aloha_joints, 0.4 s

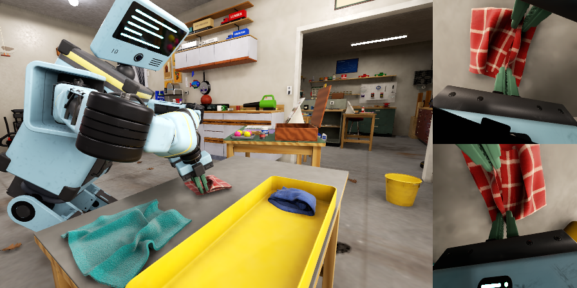R joints 112 58 -98 134 58 -66 -27, 424 -184 22, 27 22 -94, 90 28 33, 8. L joints 116 -2 -101 109 57 -89 43, 395 -93 31, 38 -5 -93, -88 -33 -34, 2. Torso joints 295. Base. Camera 395 -864 302, 11 98 -18, 99 -12 -2
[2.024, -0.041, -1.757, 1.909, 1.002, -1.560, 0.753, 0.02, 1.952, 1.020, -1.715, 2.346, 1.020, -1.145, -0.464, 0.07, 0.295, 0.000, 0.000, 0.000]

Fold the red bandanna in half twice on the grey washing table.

[2.032, -0.054, -1.767, 1.892, 1.007, -1.545, 0.755, 0.02, 1.945, 1.028, -1.718, 2.338, 1.015, -1.135, -0.476, 0.04, 0.295, 0.000, 0.000, 0.000]
